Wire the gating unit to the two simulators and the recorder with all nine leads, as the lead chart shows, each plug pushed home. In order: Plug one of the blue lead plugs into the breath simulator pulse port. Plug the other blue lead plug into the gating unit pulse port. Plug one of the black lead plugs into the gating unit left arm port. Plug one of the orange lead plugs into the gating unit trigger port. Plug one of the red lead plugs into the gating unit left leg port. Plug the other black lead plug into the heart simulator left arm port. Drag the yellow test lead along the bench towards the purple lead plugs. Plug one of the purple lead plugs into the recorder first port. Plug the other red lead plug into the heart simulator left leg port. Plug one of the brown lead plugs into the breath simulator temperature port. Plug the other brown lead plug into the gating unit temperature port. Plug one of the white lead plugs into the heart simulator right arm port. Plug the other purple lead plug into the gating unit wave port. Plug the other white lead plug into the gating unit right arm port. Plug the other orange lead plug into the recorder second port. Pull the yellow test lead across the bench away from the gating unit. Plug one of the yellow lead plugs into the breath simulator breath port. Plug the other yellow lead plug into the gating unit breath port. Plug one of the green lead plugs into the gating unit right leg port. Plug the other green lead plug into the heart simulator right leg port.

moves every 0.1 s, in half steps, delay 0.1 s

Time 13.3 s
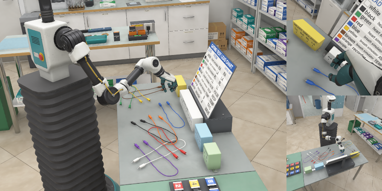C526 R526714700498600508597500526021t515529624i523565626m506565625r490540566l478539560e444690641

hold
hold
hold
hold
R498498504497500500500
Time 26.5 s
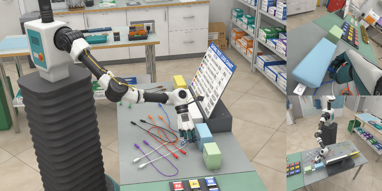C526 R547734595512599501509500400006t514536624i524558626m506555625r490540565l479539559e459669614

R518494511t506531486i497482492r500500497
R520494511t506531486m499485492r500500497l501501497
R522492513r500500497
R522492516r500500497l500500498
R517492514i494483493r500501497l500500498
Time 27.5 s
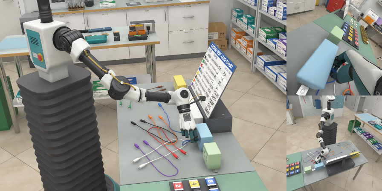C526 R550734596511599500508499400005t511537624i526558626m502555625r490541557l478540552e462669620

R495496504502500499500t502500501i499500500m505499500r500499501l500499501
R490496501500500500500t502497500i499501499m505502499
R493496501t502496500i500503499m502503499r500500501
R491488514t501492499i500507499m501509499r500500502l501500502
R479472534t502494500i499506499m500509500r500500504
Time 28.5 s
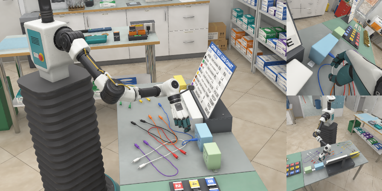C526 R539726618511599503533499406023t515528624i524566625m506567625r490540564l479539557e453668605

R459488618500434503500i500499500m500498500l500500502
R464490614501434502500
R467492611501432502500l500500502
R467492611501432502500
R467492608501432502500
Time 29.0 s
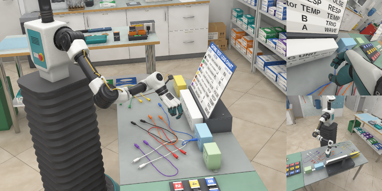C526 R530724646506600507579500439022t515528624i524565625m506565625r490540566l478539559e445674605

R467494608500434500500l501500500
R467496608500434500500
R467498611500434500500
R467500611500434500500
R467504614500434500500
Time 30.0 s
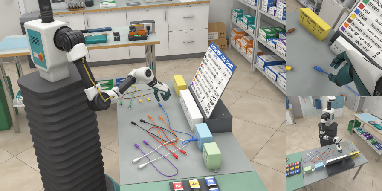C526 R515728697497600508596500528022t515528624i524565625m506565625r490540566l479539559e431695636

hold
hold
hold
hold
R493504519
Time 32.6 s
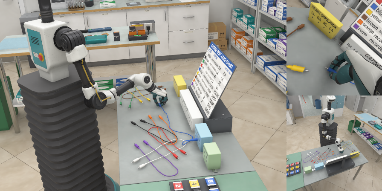C526 R512739704497600508596500529007t515536624i523557625m506558625r491540564l479539558e425698646

Ri498489496r500500497l501501498
Rl501501498
Rr500500497l500501498
hold
Rt502521492r499501497l500500498
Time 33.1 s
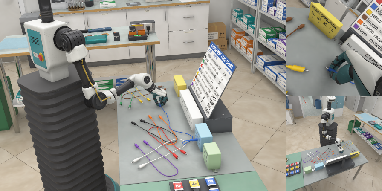C526 R512739704497600508596500529007t515536624i523557625m506558625r491540559l479541554e425698646

R500490500
R500476497l500501498
R505460488500506500500
R512448474500514500500r500501499
R520450462500530500500
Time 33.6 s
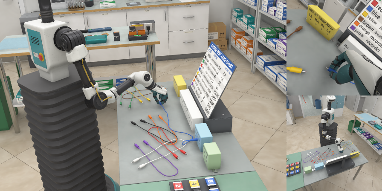C526 R514733701498600509597500524007t515536624i523557625m506558625r490541557l478542552e427697643

R522460455500548500500
R522470455500562500500m500490495r500502499l500500499
R521478460499566498500
R521484463497568500500
R520490462498568501500
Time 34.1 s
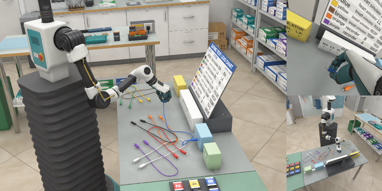C526 R520726690502600509597500475007t515536624i523557625m506558625r490543556l478542551e431696646

R520492462498568501500
R520494462500568500500
R519494464499568498500
R521496463497568500500
R522500465498568501500
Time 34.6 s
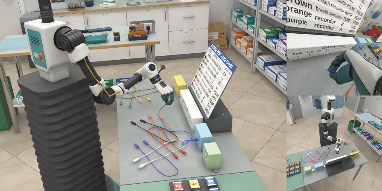C526 R525726681506600506567500426007t515536624i523557625m507558625r490543556l478542551e439694653

R524502463498568501500
R525506462500566500500
R528510459500566500500
R530518461499554498500
R529526469498536501500
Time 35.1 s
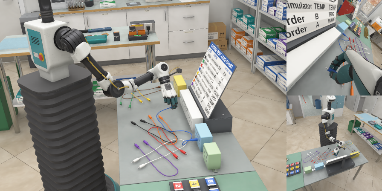C526 R533729671508600502517500402007t515536624i523557625m507558625r490543556l478542551e451686660

R523526480500518500500
R511512491
hold
hold
hold
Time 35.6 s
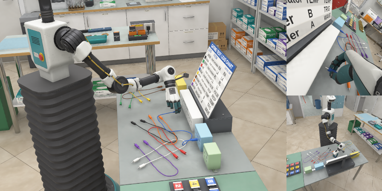C526 R536732668508600501509501400007t515536624i523557625m507558625r490543556l478542551e455684661

hold
hold
R500498500500502500500
R503498500499506498500
R507498502499508498500
R510498502
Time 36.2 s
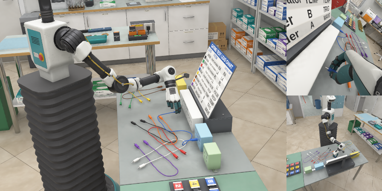C526 R537733668509600500506500400007t515536624i523557625m507558625r490543556l478542551e456683663

R511496501
R511494501t503520493
R508496501
R508496501502500499500
R508496501
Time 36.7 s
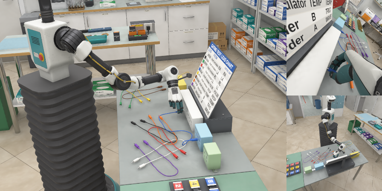C526 R540733669509600501506500400007t515536624i523557625m507558625r490543556l478542551e458680665

R507496502
R504496502
R503494503
R504494502
R505496503
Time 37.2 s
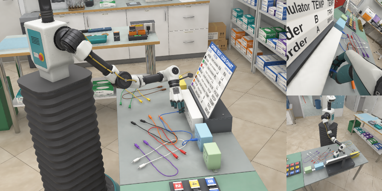C526 R542733669509600501505500400007t515536624i523557625m506558625r490543556l478542551e460679667

R505496503
R505496503
R505496503
R508496503
R505496503
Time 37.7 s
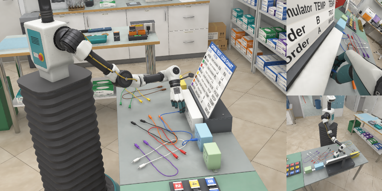C526 R543733669509600501505500400007t515536624i523557625m506558625r490543556l478542551e461678668

hold
R497496500
hold
R498496501500500500500
hold
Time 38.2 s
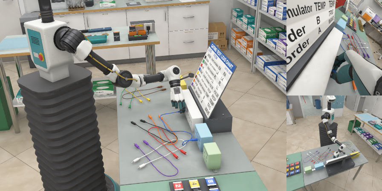C526 R543733669509600501505500400007t515536624i523557625m506558625r490543556l478542551e461678667

hold
hold
Rt502512496i499493498m499494497
R497496503t500502500i500499500m500499500
Rt500498500i500502500m500502500
Rt500497500i500504500m500504500
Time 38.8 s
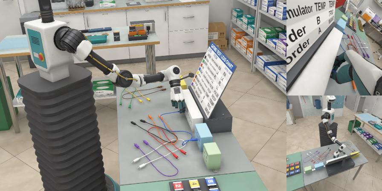C526 R543733669509600501505500400010t515534625i524559626m506559625r490543556l478542551e461678668

hold
R497496500t500498500
Rr500499502l500499501
Rr500496504l501498505
R493496498r500499505l500499504
R487498498500496497500r500499503l501498504
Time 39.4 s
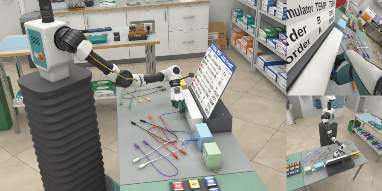C526 R543733669509600501505500400015t514532624i524562626m506562625r490541559l478540554e461678667

R482500497500494494500r500501504l501499504
R479502497500494494500l501500504
R485500498r500500503
R492498499
Rr500500502l500500501
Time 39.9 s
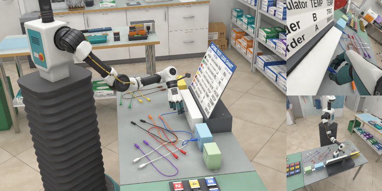C526 R540734668512599501509500400015t514532624i524562626m506562625r490541564l479539559e456682663

Rr500499501
Rr500499501
Rt501503500i500495499m500497500
Rt501505500i500494499m500496500
Ri500494500m500496500
Rt500499500i500501500m500496500
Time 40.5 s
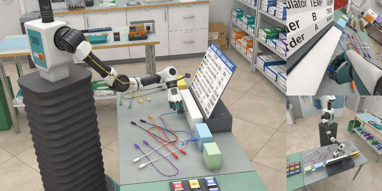C526 R540734669512599501509500400010t515534625i524559626m506558625r490540566l479539560e456682663

Ri500500499m500496500
Rm500496500
Rm500495500
Rt501510497i499496499m500497498l500500499
Rt502522492i498491497m499493495r500500497l500500497
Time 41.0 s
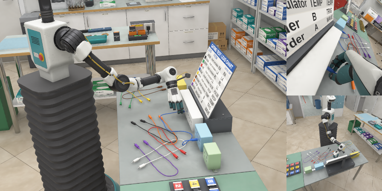C526 R540734669512599501509500400008t515533624i524558625m506554625r490540566l479539560e456682663

Rt503529488i497487495m499490493l501500497
Rm499489494r500500497
R499498498r500500497l501501498
Rl500500498
R501496502t503524491i498488496r500500497l500500498
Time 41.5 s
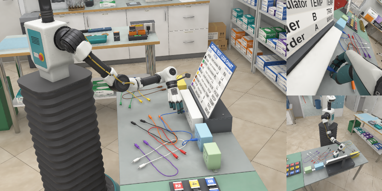C526 R540734669512599501509500400006t514536624i523558625m505555625r490540561l479540555e457682663

R505496503t503521492i499489496m500490495r500500497l500500498
R510494505t504523491i499488496m500489495l500501498
R514494507t504526489i498486495m500487494r500501498l500501498
R518494508t505529487i497485494m500486492l500501498
R522494510500498497500t505530487i497484494m499485492r499501499
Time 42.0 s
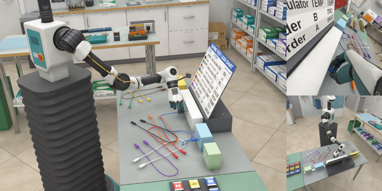C526 R541734669511599501508500400005t513536624i523558625m508555625r491541558l479541552e458681665

R523494512r499501499l500501499
R520494511
hold
Ri497483493m500484491r500501499
hold
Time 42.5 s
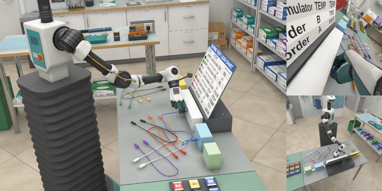C526 R542733669511599501509500400005t511537623i524558626m502556626r490542556l478542551e460679667

R514496509
hold
R509496508t509528488i497484494m505485493r500501500
R501496504502500499500t507517494i498491496m505491495r500500503l501499502
R497496500t506500499i499501499m503502498r500499504l500499503
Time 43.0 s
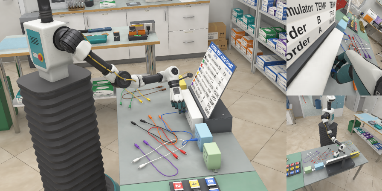C526 R542733669511599501508500400006t511537624i525559626m505556626r490542557l478541552e459679667

R498496501500500500500t504492500i500506499m501508499r500498507l500499505
R494488502499498498500t504491501i500506500m501509500r500499504l500499504
R477472504500492500500t502492501i499505500m501508500
R460460506498482501500t500498500i499502500m500503500r500500502l500500502
R454462505500462503500i499500500m500499500
